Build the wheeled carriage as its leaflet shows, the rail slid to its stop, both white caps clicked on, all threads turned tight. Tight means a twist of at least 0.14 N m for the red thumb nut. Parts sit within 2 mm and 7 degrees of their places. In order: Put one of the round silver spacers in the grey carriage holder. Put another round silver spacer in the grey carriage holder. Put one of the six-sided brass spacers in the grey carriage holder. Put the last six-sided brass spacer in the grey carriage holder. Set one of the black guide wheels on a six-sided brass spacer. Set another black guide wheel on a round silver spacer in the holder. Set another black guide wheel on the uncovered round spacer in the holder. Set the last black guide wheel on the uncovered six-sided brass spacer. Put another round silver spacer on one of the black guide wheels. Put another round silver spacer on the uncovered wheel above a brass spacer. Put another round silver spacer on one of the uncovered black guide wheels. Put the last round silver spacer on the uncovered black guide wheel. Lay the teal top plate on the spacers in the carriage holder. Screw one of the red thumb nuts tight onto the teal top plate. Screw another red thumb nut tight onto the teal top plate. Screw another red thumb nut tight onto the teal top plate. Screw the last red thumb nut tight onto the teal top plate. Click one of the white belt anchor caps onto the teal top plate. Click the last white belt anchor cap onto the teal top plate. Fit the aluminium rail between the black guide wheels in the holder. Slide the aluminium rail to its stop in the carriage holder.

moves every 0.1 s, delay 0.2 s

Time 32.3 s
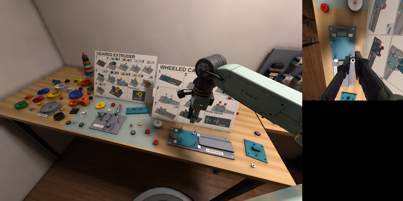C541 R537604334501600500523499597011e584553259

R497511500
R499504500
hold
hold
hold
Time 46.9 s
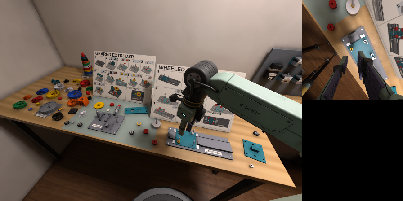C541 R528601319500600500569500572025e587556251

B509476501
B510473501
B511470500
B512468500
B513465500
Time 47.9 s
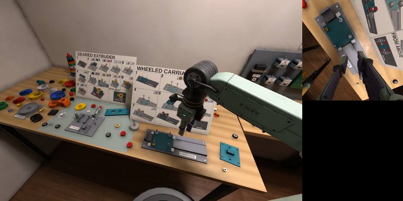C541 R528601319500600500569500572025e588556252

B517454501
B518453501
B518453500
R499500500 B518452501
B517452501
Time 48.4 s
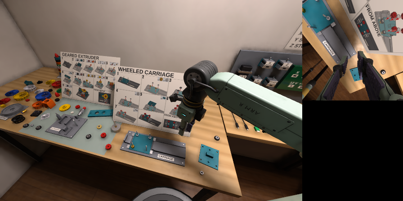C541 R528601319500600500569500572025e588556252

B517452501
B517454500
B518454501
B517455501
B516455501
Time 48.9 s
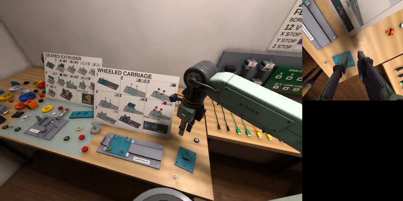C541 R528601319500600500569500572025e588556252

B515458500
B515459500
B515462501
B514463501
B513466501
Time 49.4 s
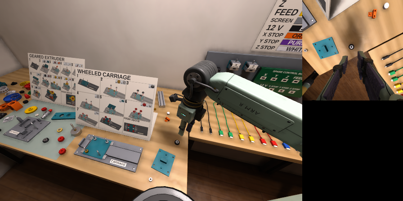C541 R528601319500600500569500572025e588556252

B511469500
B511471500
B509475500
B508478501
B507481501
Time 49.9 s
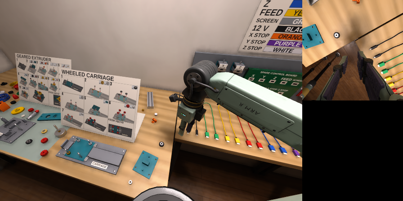C541 R528601319500600500569500572025e587556252

B506484500
B505487500
B503491500
B502495500
hold
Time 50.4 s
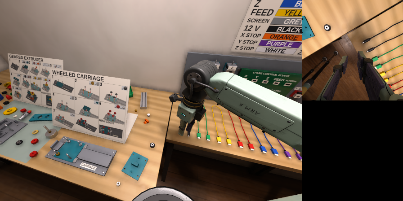C541 R528601319500600500569500572025e586556251

hold
R497500508
R494500517
R489500532
R484500543
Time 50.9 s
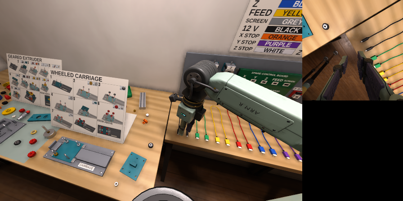C541 R528601321500600500569500572025e585555255

R478500552
R473500557
R466500557
R460500553
R454500546
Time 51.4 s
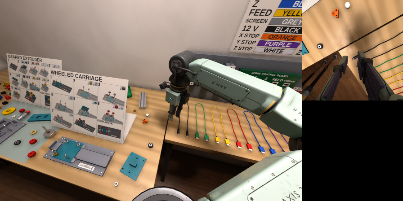C541 R517601346500600499569500572025e575551282

R449500540
R443500534501499500500
R440501528
R438506522
R442515516
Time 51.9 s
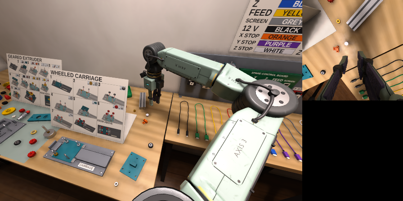C541 R492601366501600499569500572025e554549308

R458529510
R474541505
R489538503
R496527501
R499513500
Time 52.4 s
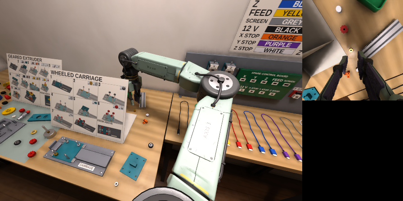C541 R470614373501600499569500573025e541555319

hold
hold
hold
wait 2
R500502499
R500505499
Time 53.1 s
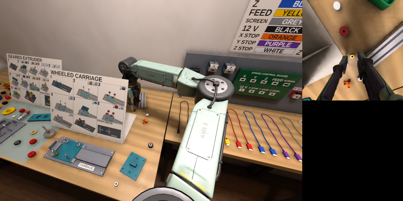C541 R469619373500600500569500573025e542557319

R501506499
R501506500500499500500
R500506499
R499507499
R500506500
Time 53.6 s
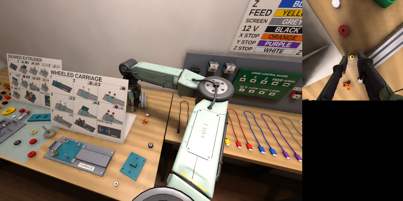C541 R469622373500600500568500573025e542558319

R500506500
R500506500
R500506500
hold
hold
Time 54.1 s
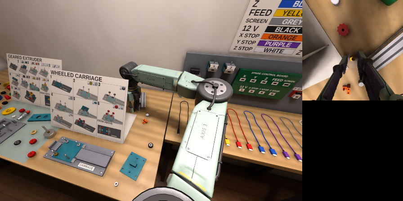C541 R469625372500600500568500573025e543560320

R500500500500500500483
hold
hold
hold
hold
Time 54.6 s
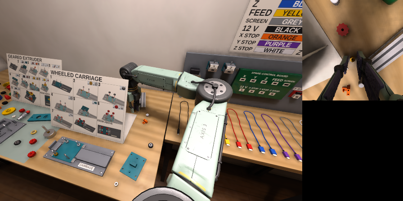C541 R469625372500600500568500573014e543560320

hold
hold
R500500500500500500495
hold
hold
hold
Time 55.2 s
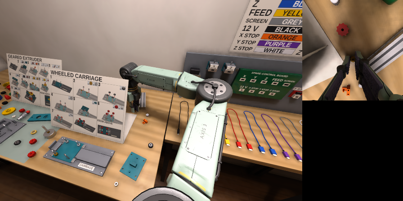C541 R469625372500600500568500573012e543560320

hold
R500492499
R500482500500499500500
R500467500500497500500
R500455500500496500500
R500444500500494500500
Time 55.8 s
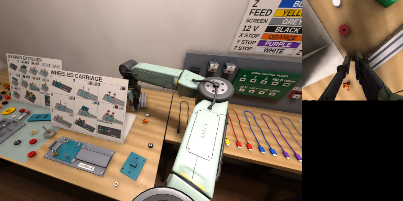C541 R469618372500600500567500574012e542557319

R500438500500492500500
R499436500499490500500
R499436500499489500500
R499436500500489500500
R499434499500488500500
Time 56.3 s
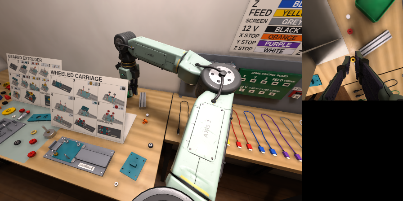C541 R469587372500600500555500583012e538544316

R496437495500488499500
R491441490500487499500
R480455478500487499500
R469471465500486500500
R462493457500486500500
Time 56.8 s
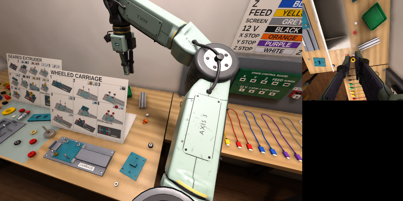C541 R465557368500600500536500593012e528532314

R459508454500486500500
R460521455499487500500
R462528456499486500500
R463534457499486501500
R463535458499487501500e486524520
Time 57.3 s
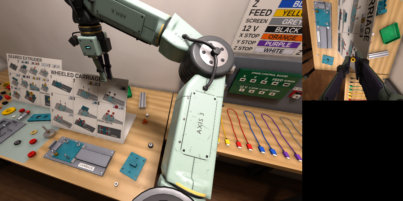C541 R446561345501600501511499599012e524530314

R463535458499488501500e480528523
R462536458499488500500
R463534459499489500500
R463535457500489500500
R463535458500490501500
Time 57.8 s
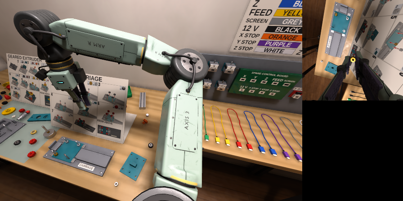C541 R427578323501600500489500599012e514539322

R465534460499491501500
R468533462499492501500
R472531468500494501500e466523510
R481525479e475526510
R490519489
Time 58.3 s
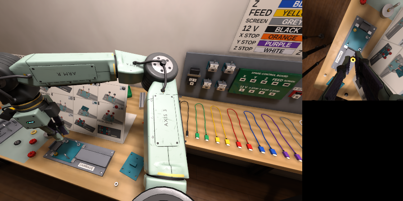C541 R410595304500600501474499597012e496545326

R497511496
hold
hold
hold
hold
B500497500
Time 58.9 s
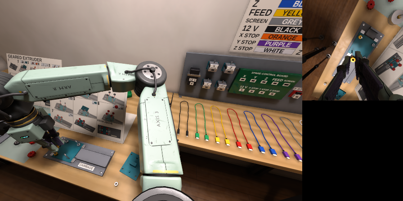C541 R407600301500600500474500596012e493550328

B499495500
B499495500
hold
hold
hold
hold
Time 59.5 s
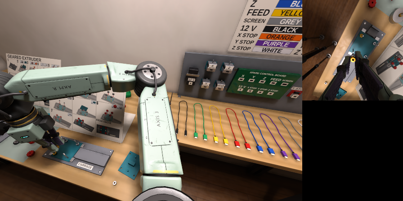C541 R407600301500600500474499596012e493550328

R500501500
R500505500
R500510500
R500517500
R500522500
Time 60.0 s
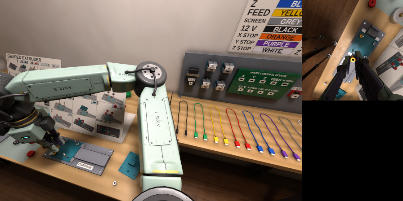C541 R407602301500600500474500596012e493550328

R500520500
R500514500
R500507500
R500503500
hold
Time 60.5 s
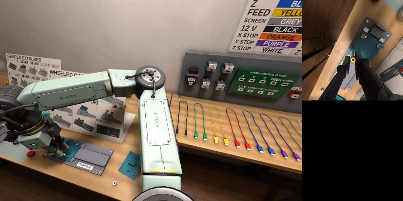C541 R407610301500600500474500596012e493554329

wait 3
R500501500
R500503500
R500505500
R500506500
R500506500
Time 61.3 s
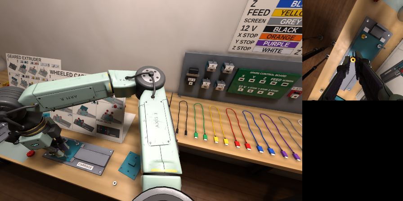C541 R407611301500600500474500596012e493554329

R500506500
R500505500
R500505500
R500505500
R500506500
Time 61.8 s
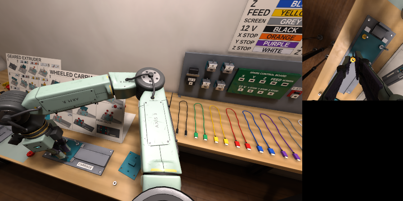C541 R407614301500600500474500596012e493556330

R500506500
R500506500
R500505500
R500505500
R500505500
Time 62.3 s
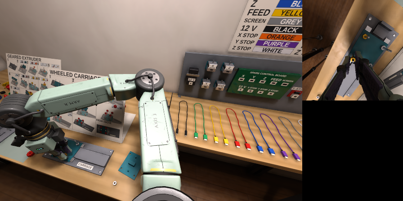C541 R407617301500600500474500596012e493557330

R500506500
R500506500
R500506499
R500505499
R500505500
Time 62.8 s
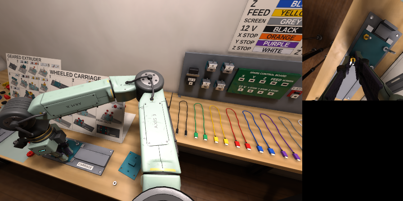C541 R407620301500600500474500596012e492558330

R500505500
hold
R500501500
hold
hold
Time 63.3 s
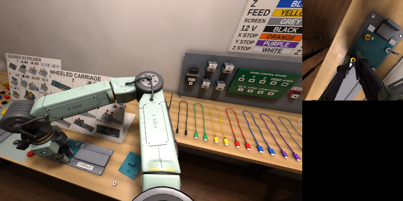C541 R407622301500600500474500596012e492559331

R500501500500500500510
R500501500500500500508
hold
hold
hold
hold
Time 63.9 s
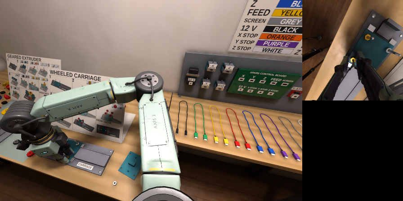C541 R407623301500600500474500596020e492559331

R500494500
R500487500
R500476500
R500468500500500500516
R500463500
R500465500
R500473500
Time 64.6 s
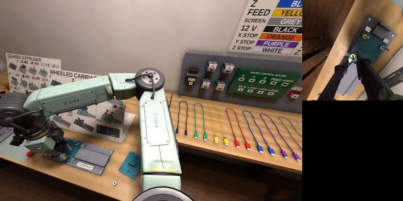C541 R407612301500600501474499596023e493553329

R500482500
R500491500
hold
hold
hold
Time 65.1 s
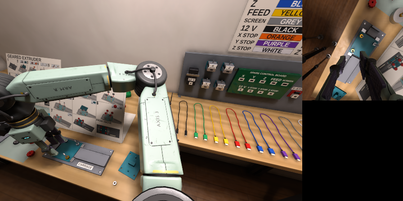C541 R407601301500600500474499596036e493549328

hold
B499503500
B498506500
B497510500
B496513500
B494516500
B493519500
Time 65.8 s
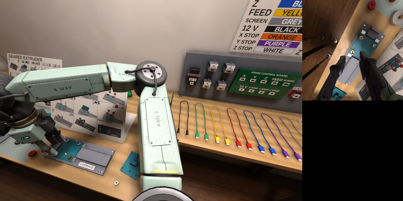C541 R407601301500600500474499596036e492549328

B492523501
B492526501
B490529500
B490531500
B489533500
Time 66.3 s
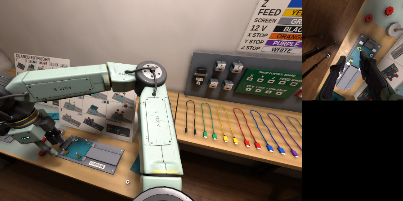C541 R407601301500600500474500596036e491549328

B488535501
R500500500 B487538500
B486540501
B486542500
B485543501
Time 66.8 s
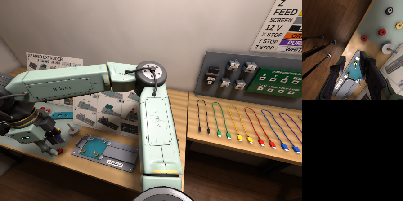C541 R407601301500600500474499596036e491549328

B485545500
B484546501
B484546500
B484547501
B484548500
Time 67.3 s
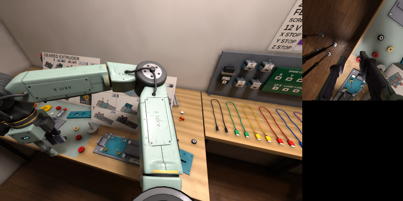C541 R407601300500600500474500596036e490549327

B484547501
B484547501
B484548501
B484547500
B484547500
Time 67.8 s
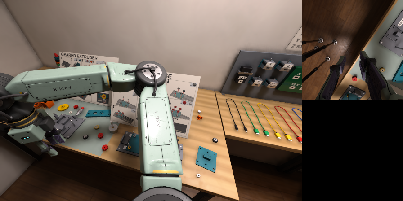C541 R407601301500600500474499596036e490549328

B485546500
B485544501
B486542501
B486541501
B487539500
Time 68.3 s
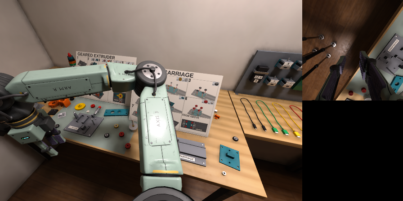C541 R407601300500600500474500596036e491549327

B487538500
B489534500
B489532500
B490529501
B491527501
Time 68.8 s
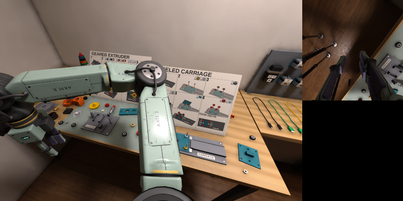C541 R407601300500600500474499596036e491549328

B492524500
B493521500
B494518500
B495515500
B496512500
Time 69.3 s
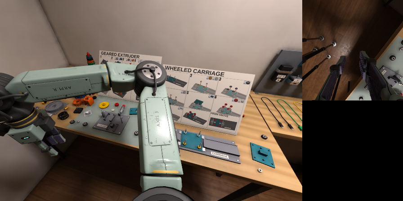C541 R407601300500600500474500596036e492549328

B497508500
B498505500
hold
hold
hold
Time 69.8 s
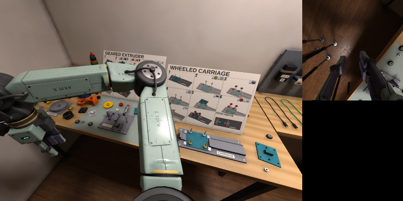C541 R407601300500600500474499596036e493549328

R498500507500499500500
R495500516500498500500
R492500528500496500500
R489500539500493500500
R486500549500490500500
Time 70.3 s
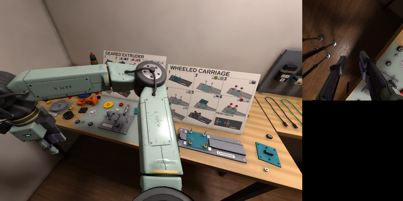C541 R406601305500600500472500596036e493550328

R484500555500487500500
R483500558501485500500
R484502558501485500500
R484510556501485501500
R485520553501486501500
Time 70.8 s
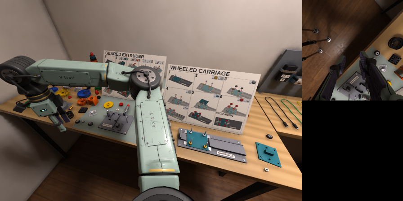C541 R398601331500600500452500588036e486555329

R489532538501489500500
R493537524501492500500
R496533511
R499523505501498501500
R500511501
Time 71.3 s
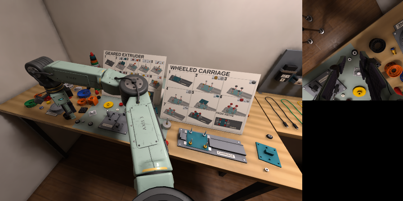C541 R392614351500600499436501577036e479564330

R500503500
hold
hold
R500507499
R500514499
